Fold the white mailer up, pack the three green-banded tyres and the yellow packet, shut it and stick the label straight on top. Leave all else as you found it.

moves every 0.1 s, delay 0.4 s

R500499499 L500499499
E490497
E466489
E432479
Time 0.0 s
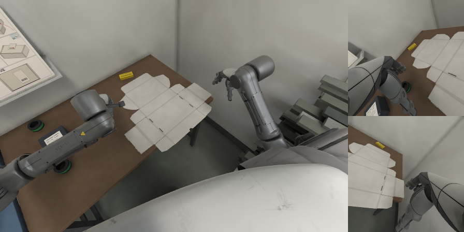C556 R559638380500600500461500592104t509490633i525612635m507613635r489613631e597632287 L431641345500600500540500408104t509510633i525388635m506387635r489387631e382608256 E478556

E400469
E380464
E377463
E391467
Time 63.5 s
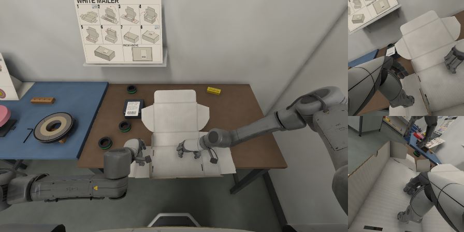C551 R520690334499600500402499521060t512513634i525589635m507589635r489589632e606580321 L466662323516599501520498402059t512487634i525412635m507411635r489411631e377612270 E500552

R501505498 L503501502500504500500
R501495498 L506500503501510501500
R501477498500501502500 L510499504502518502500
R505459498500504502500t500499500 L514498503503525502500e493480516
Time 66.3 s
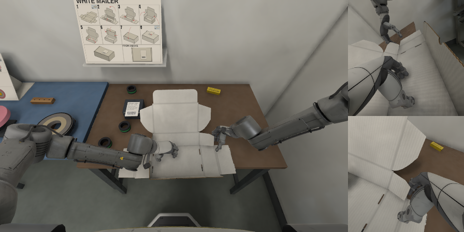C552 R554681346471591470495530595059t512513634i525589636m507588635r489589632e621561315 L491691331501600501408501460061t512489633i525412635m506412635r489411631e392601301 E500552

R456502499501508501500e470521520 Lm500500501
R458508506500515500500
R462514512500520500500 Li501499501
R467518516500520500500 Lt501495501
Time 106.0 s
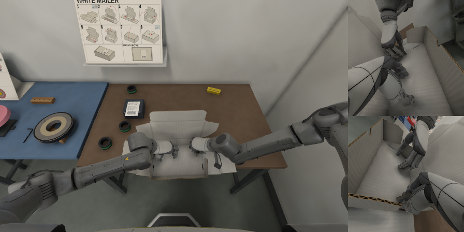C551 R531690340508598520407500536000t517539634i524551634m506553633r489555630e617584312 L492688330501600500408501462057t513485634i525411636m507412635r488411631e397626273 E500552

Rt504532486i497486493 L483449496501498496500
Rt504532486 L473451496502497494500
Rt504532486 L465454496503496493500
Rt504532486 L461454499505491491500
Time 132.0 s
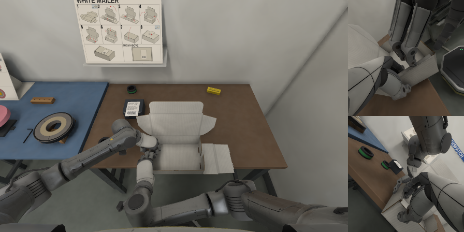C551 R473673312515589544481459589060t512513634i525589635m507589635r489589631e558640274 L469688335493600499401493492004t518457631i526437634m507435633r489434630e392624271 E500552

R501500501 Lt491485494i498509497m500505498r500502499
R503501504500501500500 Lt492488496i499507498m500504498
R505503505500502500500 Lt492491497i499506498m500503499r500501500
R505507503 Lt493492497m500502499
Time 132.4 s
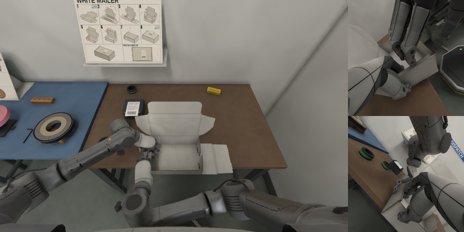C551 R472673312515589544481459589060t512513634i525589635m507589635r489589631e556639275 L468688335493600500401493493004t518457631i526437634m506435633r489434630e391623271 E500552

R503509501 Lt493493498m500501500r500501500
R501509500 Lt493494498
R501511500 Lt494494498
R502510501498501499500i501497501 Lt494494498i499506499m500501500
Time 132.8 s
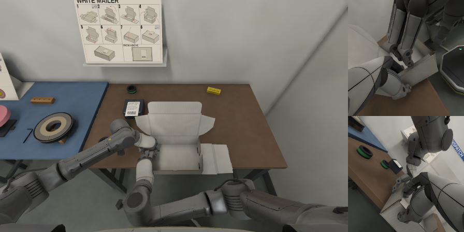C552 R473674313516589543482459590060t512513634i525589635m507589635r489589631e557639275 L468688335493600499400493493005t518457632i525437634m507435633r489434630e391623271 E500552

Ri501495501 Lt494495498
Ri501493501 Lt494495498
Ri501492501 Lt494495498i499506498
L498503499t496497499i499504499m500501500r500501500
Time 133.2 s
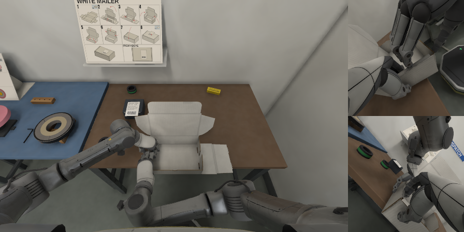C551 R473676314515588545483457589062t512513634i524593635m507589635r489589631e557640275 L468688335493600500401493492006t517457632i525437634m507435633r489434630e391623272 E500552

Ri502491501 L499501499499500500500t499499500i500501500m500501500r500501500
L500499500t500501500i500499500m500499500r500499500
Ri502490500
Ri502489500 L501500500t500501500i500499500m500499500r500499500
L502500500t500501500i500499500m500499500r500498500
Ri501489500 L502498500t499504500i500496500m500496500r500496500
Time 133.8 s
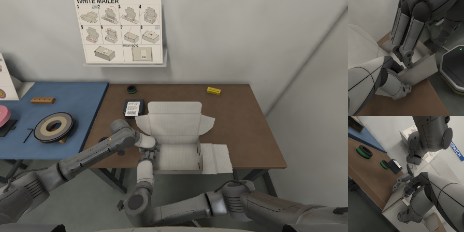C551 R473675314514588546483456588061t512513634i524592635m507589635r489589631e557640275 L468688335493600499401493493007t517458632i525436635m507434633r489434630e391623272 E500552

Ri501488500 L502491500t498509501i500493500m500493501r500494500
L501480500t498510501r500496501
Ri501487500 L501467500t499508501i500496500m500497501
L499459499500500499500t499504501m500500501r500499501e489490503
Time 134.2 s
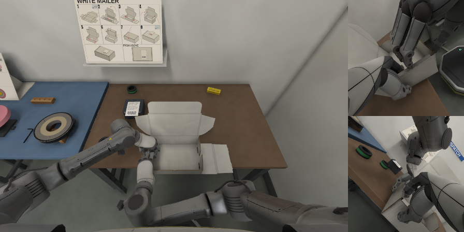C551 R473675314515588546483456588061t512513634i525592635m507589635r489589631e557640275 L469688335493600499401493493010t517460632i525434635m507433633r489432630e391623272 E500552

Ri501486500 L493460498500502495500r500499500e484488498
L488471497500503491500t500501500e480487493
Ri501485500 L486490497500503489500t500501500
Ri501485499 L488506497500503491500
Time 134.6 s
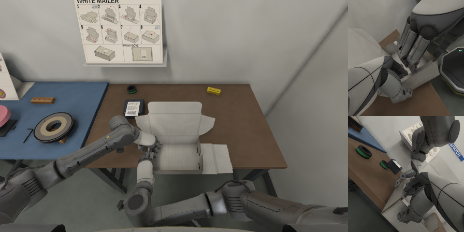C551 R473675314515588546483456588061t512513634i525591635m507589635r489589631e557640275 L469682335493600499401493492025t515469633i525428635m507426634r489427631e389621273 E500552

Ri501484499 L494513498500502495500
L498513499
Ri501484499 L501511500499500500500m500499500
L500513500
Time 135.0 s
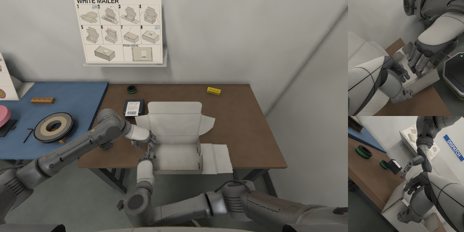C551 R473675314514588546483456588061t512513634i525591636m507589635r489589631e557640275 L465669334504600500400504496029t515472634i525427635m507427635r489426631e382617270 E500552

Ri501483499 L499513499i500498501
Ri501482499 L498512499i500497502m499497502
Li500496502
Lm499496502
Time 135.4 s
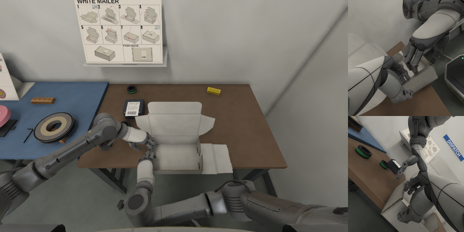C551 R473675314515587546484456588061t512513634i525591635m507589635r489589631e557640275 L464672334509600500400509498028t515472634i525428634m507428635r489426631e381617268 E500552

Rt500499500m500502500r500502500 Lt500502500i500494502m500494502r500499500
R501503501t499495500i500486499m500505500r500505500 L499506500t499505500i500489502m500490502r500495500
R501495500t499492500i501491500m500508500r500508500 L499498500t499508500i500484502m500485503r500492500
R511483495t498490500i501496501m500510500r500510500 L503488500500499502500t498510500i500479501m500482502r500490500
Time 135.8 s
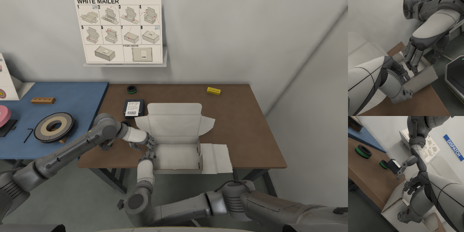C551 R473675314515587546484456588061t512513634i525591636m507589635r489589631e557640276 L464672334511599500401511498028t515472634i525429634m506428634r489426631e381617269 E500552

R526473487498499500500t498489500i500504502m500511500r500511500e525505484 L509476499501496502500t498510500i500488500m500488500r500490500
R544474489501497502500t498489500i499518501m500511500r500511500e547506475 L518477498500492502500i500498499m500497499
R558483499503495504500t498490499i499522499m500511500r500509500 L527486498500489503500i500503499m500502499
R565491509504493506500t499493499i499519498m500508500r500508500 L531494500500487503500
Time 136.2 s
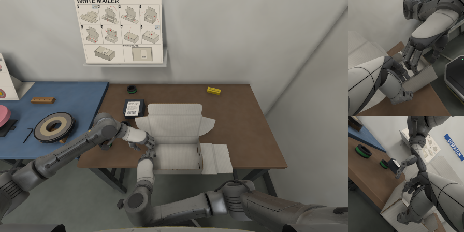C551 R473674314515588545483458589066t512508634i526587636m507594635r489594631e558640275 L464672333510600499400510498042t514477634i525419636m506419636r489421631e381617268 E500552

R566495515504493506500e584474506 L532497502500486503500
R565496516504493506500e583465506 L533501501500485502500m500501500
R564495514504492507500e581457502 L534506498500483502500
R564495513504492507500e578449498 L533520494500482502500
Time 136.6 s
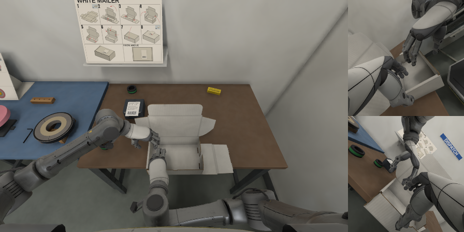C551 R490665312511588545481457588095t509494634i525602637m507608636r489608632e577641269 L470664333507600500401507487060t512487634i524410635m506410636r489411631e384618269 E500552

R565495513504493507500i500502499e571443495 L529535492501482501500
R562496513504493506500e561441493 L519547493501487501500
R558496513504493506500e550442491 L508550496501493500500
R545497511503495505500e535454492 L500544498501498500500
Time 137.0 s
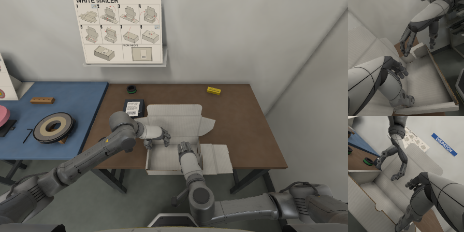C552 R515663318497586550475451583104t509490633i525610636m507612636r489613632e611627270 L483665334503600500406503465060t512487634i524411635m506411635r489411631e395628267 E500552

R530498508502497503500 L497534499
R514499503501498502500 L497524499
L499517498
R500500500 L498514498
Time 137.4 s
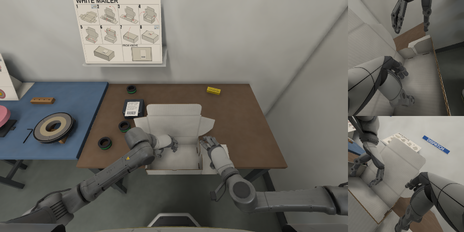C552 R540661325483582554472443577104t509490633i524608636m507612636r489613632e637603268 L491682333502600500415502448060t512487634i525411635m506411635r489411631e408638258 E500552

hold
Lt500497500
Lt500497501
Lt501496501m501499501
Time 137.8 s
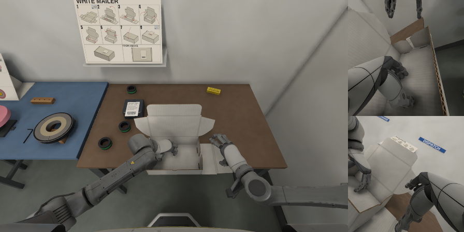C551 R549660328478581555471441576104t509490633i524608636m507612636r489613632e643595267 L492691333501600501415502448061t512489634i525411635m506411635r489411631e410639257 E500552

hold
Lt501495501i501500501
R498498501
hold
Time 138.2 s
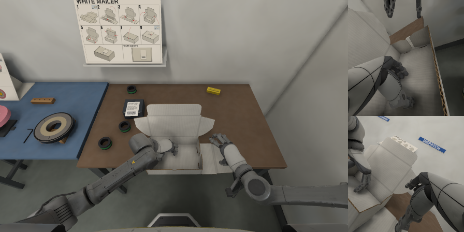C551 R549661328479581555471441576104t509490633i524608636m507612636r489613632e642595267 L492691334500600501415501448061t512489634i525411635m506412635r489411631e411639258 E500552

R498499500 L497514497t501494501
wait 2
Re500498504
Re498492517 Lt500496500i500501500
Re496486530 Lt500493500i500503500m500502500
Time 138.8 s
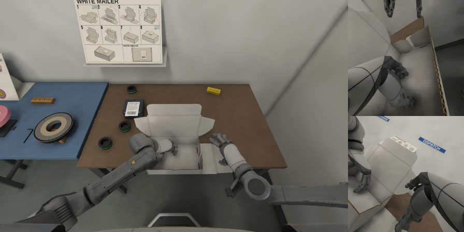C551 R548660328479581555471441576104t509490633i524608636m507612636r489613632e642595268 L492691334501600501415501447061t512488634i525411636m507411635r489411631e411639258 E500552

Re493483536 Lt500491499i500505499
Re491483537 Lt501491500m500502500
Re488483538 Lt501491500
Re485484538 Lt501492500i500501500
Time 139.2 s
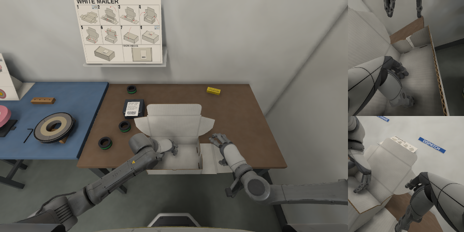C551 R548660328478581555471441576104t509490633i524608636m507612636r489613632e642594271 L492691334500600501415501447061t512488634i525411636m507411635r489411631e411639258 E500552

Re483484537 Lt500493500i500499500m500501500
Re481484537 Lt500495500i500498500
Re477485538
Re477488533 Lt500496501i500497501
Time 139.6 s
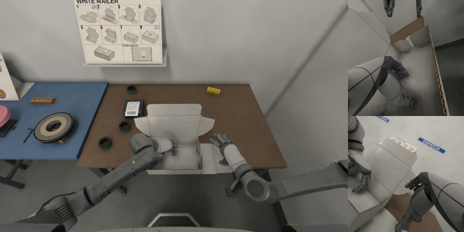C551 R548660328478580555472441575104t509490633i524608636m507612636r489613632e638586286 L492691333500600501415501448059t512489634i525416635m506411635r489411631e411639258 E500552

R498500501 Lm500500501
Lt500497501
Lt500497500
hold
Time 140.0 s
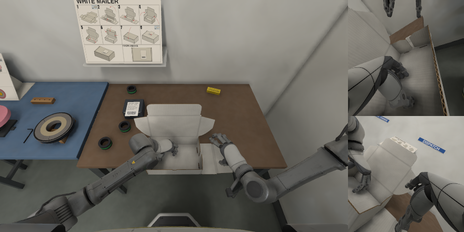C551 R549660328478580555471441575104t509490633i524608636m507612636r489613632e630580301 L492691333500600501415501448059t512489633i525415635m506411635r489411631e411639258 E500552

hold
R499505493505501501500e502516491
R499511483511501503500e503536477
R499520471519503506500e502559458
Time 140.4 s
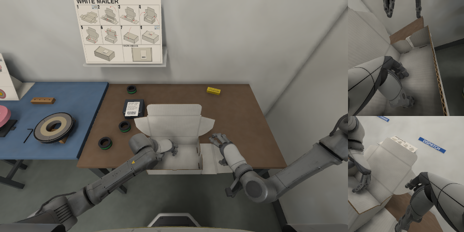C551 R548660328478581555471441576104t509490633i524608636m507612636r489613632e627578305 L492691333501600501415501448059t512489634i525415635m506411635r489411631e411639258 E500552

R499527463524504508500e496572443
R498534461526504509500e488574436
R497539468525504508500e479568437
R497542481520505506500e472557445
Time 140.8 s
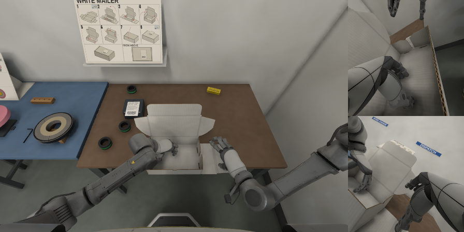C551 R548663324477574563474433569104t509490633i524608636m507612636r489613632e628585301 L492691333501600501415501448059t512489633i525415635m506411635r489411631e411639257 E500552

R497540493515505504500e469546456
R497527509509505502500e475529474 Lt500498501
R498514522505505501500e482515492
R499505526503504500500
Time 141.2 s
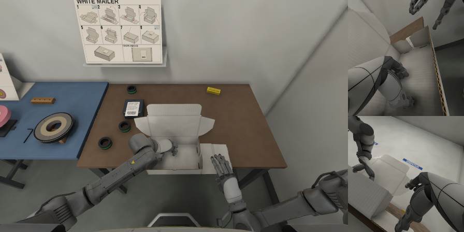C551 R548677311474543586488410542104t509490633i524607636m507612636r489613632e623615276 L492691334501600501415501448059t512489633i525415635m506411635r489411631e410639258 E500552

R499502521501503500500
R500500513500502500500
hold
hold
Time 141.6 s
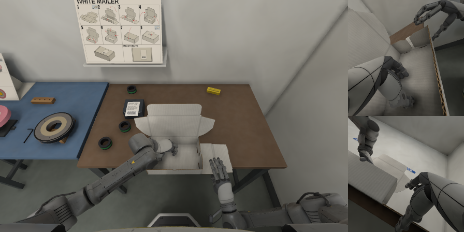C551 R547686315478530593494405530104t509490633i524607636m507612636r489613632e613629264 L492691334501600501415501448059t512488633i525415635m506411635r489411631e411639258 E500552

hold
hold
hold
hold
R500500500
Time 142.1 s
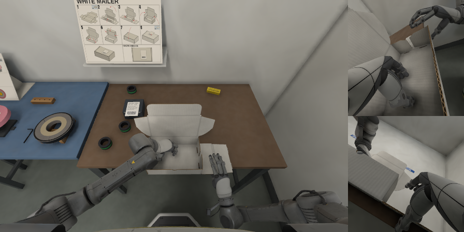C551 R547686321481529594495404529104t509490633i524607636m507612636r489613632e611629266 L492691334501600501415501448059t512489634i525415635m506411635r489411631e411639258 E500552

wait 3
R500495500500498500500
R500489500500496500500
R501482501500496499500
R502477501500496500500
R503474502500497503500
R502473502500498506500
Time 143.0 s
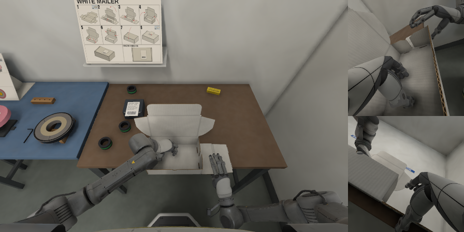C551 R547685321480529593494404529104t509490633i524607636m507612636r489613632e611629266 L492691334501600501415501448059t512489634i525415635m506411635r489411631e411639258 E500552

R498472503501499508500t500504502
R494472502501500509500e506493506
R490476502500502509500t501505502e500498504
R486481501500504509500t501505502
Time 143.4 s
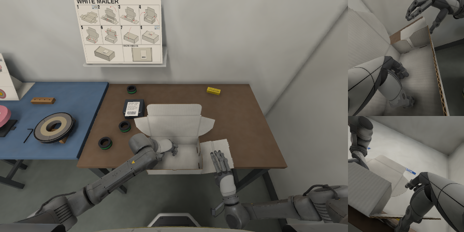C551 R548677321475529592494404529104t508487632i524607636m507612636r489613632e618623269 L492691334501600501415501448059t512489634i525415635m506411635r489411631e411639258 E500552

R483486501499505510500e491511492
R484492501497505509500e492514486
R489499503491504506500e497508487
R494503507484504504500
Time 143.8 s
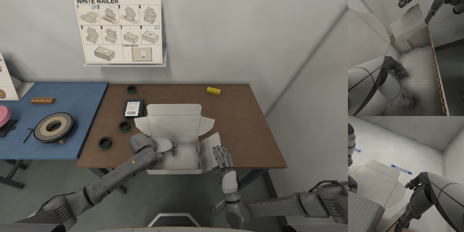C551 R546666321472527592506405529104t509489632i524607636m507612636r489613632e621619270 L492691334501600501415501448059t512489634i525415635m506411635r489411631e411639258 E500552

R497508509479504501500
R498511507477503498500t500499500
R496510501477503492500
R494507494478503487500t500497499e504498499
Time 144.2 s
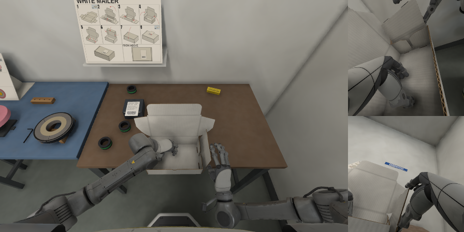C551 R541662322475530592519408535102t509492634i524607636m507612636r489613632e619623266 L492690334501600501415501448059t512489634i525415635m506411635r489411631e411639258 E500552

R493500483479499481500e506494501
R492494477481493478500t500497499i501505498e509491503
R489495484489494485500i501506498
R485499495498497495500i501507498
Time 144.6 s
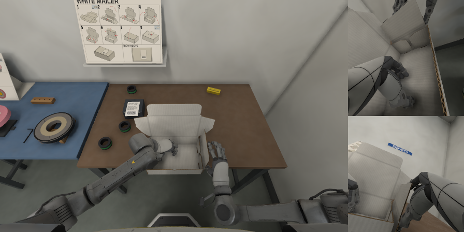C551 R540667324481558579518423561101t509493634i524607636m507612636r489613632e622621264 L492691334501600501415501448059t512489634i525415635m506411635r489411631e411639258 E500552

R483503503501497499500i501507498
R484504506501496500500i501506498
R485505508498496500500
R486506508496495500500t500501500
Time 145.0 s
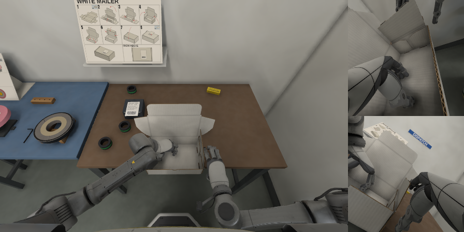C551 R537667317496578562496438578104t509490633i524609636m507612636r489613632e624620265 L492691334501600501415501448059t512489634i525415635m506411635r489411631e411639258 E500552

R490504505i502500500
Re499498506
R499500501i502499500
Ri502498501
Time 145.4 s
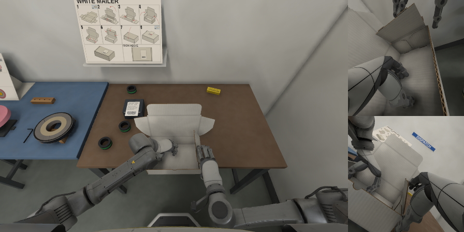C551 R532668318494578563493437578104t509489633i524615634m507612636r489613632e620622267 L492691334501600501415501448059t512489634i525415635m506411635r489411631e411639258 E500552

R498501501
R493504504495500499500i502498501
R488507508489499498500i502498501
R487508511484499498500
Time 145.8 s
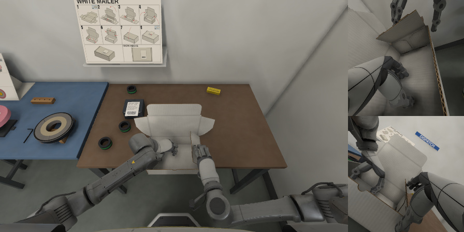C551 R529670319492580560490440579104t509490633i524615634m507612636r489613632e619622270 L492691334501600501415501448059t512489634i525415635m506411635r489411631e411639258 E500552

R488508511480498497500i501498501e495495519
R492506510478497497500e497491523
R495504508477497497500e499487525
R497498505476495496500e502483527
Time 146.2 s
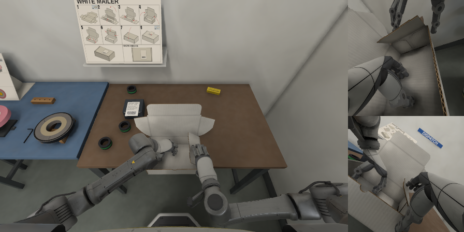C551 R526671321493584554489445583104t509490633i525614634m507612636r489613632e617623271 L492691334501600501415501448059t512489634i525415635m506411635r489411631e411639258 E500552

R498492502476491495500i500501500e504476531
R501491502476487494500i499502499e508467536
R505493504477482493500e509458540
R509496505481476493500
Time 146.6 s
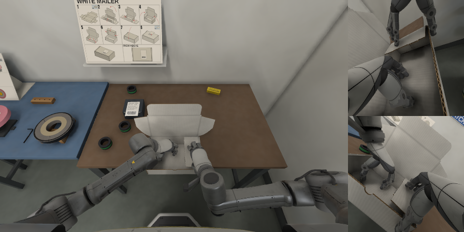C551 R523675323495596526485473595104t509489632i526611635m507613636r489613632e616619280 L492691334501600501415501448059t512488634i525415635m506411635r489411631e411639258 E500552

R512499505486472494500m500498500
R513502505491469495500
R513504505494470497500
R509503504497481499500
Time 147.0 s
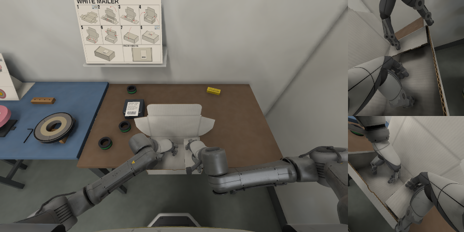C551 R524672323503600493466507594104t509490633i525612635m506614635r489613632e618607294 L492691334501600501415501448059t512488634i525415635m506411635r489411631e411639258 E500552

hold
R501502500499499499500
Rm500498501
hold
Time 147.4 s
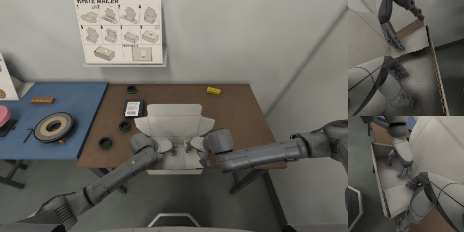C551 R529672324516597484431523569104t509490633i525612635m506613635r489613632e622590304 L492691333501600501415501448059t512489634i525415635m506411635r489411631e411639257 E500552

hold
R505505504500488500500t500503501i500498501r500499500e500486508
R508508508500475500500t501508501i500493501m500495500r500496500
R509509513500471500500t502510501i500489501m500492500r500492500
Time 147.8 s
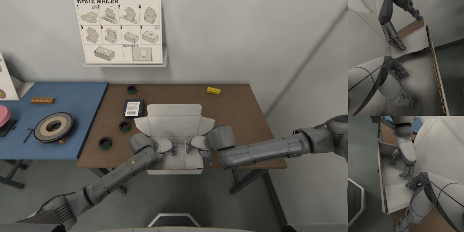C551 R530672325518597484427524564104t509490633i525612635m506613635r489613632e622588305 L492691333501600501415501448059t512488634i525415635m506411635r489411631e411639258 E500552

R507509514500472501500t502511500i500489500m500490500r500490500
R505508514500474502500t502510500i500490499m500489500r500490500
R504507513500477502500t502510500i500491499m500488500r500490500
R503506512500483502500t501506500i500496500m499487501r500490500
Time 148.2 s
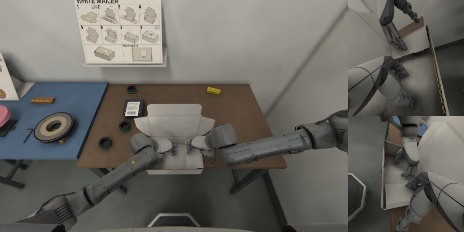C551 R531674327520597488417523551100t509494634i525609636m506611635r489612632e622583308 L492691333501600501415501448059t512488634i525415635m506411635r489411631e411639258 E500552

R501506510500487502500t501506500i500495500m499488500r500496500
R500506508500491502500t500503500m499500500r500495500
R499506506500494503500t500506500i499495500m500502500
R498506504500498504500t500505500m500503500
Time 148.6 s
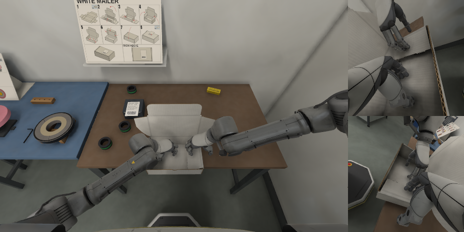C551 R533677332520598497403520516074t512507634i525595635m507601635r489598632e618572316 L492691333501600501415501448059t512488634i525415635m506411635r489411631e411639257 E500552

R498506502500500504500t500507500i499495500m500498500r500496500
R497505501501500503500t500505500i500495500m500496500r500496500
R495505500501500502500t499496500i500501500m500493500r500500499
R494505500500500502500m500494500r500502500
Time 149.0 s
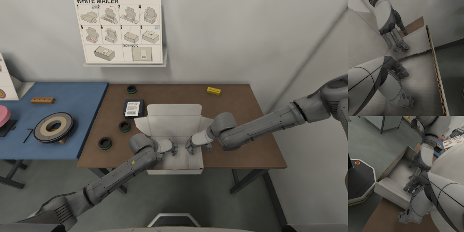C551 R533679335517599499401517502064t512513634i525591635m507595635r489592632e613567321 L492691333501600501415501448059t512488634i525415635m506411635r489411631e411639257 E500552

R494505499500500502500i500504501r500502500
R494503499500500502500
R495502499500500502500i500500501
Ri500499499
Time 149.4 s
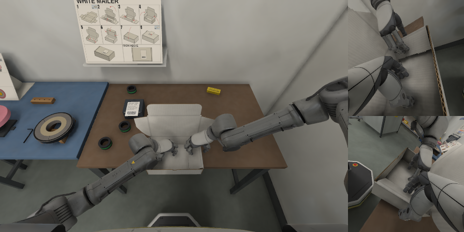C551 R531681336510599500401510501054t513518634i525586635m507592635r489587631e613569320 L492691333501600501415501448059t512488634i525415635m506411635r489411631e411639257 E500552

R498500500i500499499
R499500500
hold
Rt500502500i500498500r500498500
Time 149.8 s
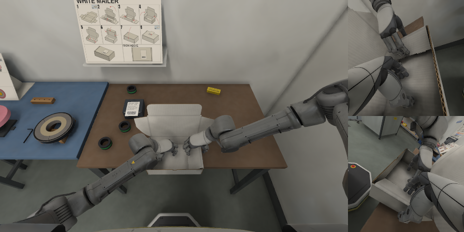C551 R529682335507600500400507501060t513513634i525590636m507589635r489589631e613572319 L492691333501600501415501448059t512488634i525415635m506411635r489411631e411639257 E500552

R498501500t501505500i500495500r500495500 L497511498
Rr500495500 L497507498
R499501500t501504500i500500501m500501500r500495500 L498498498
R501501500t501504500i500501500r500495500 L499488497501499498500i500498500
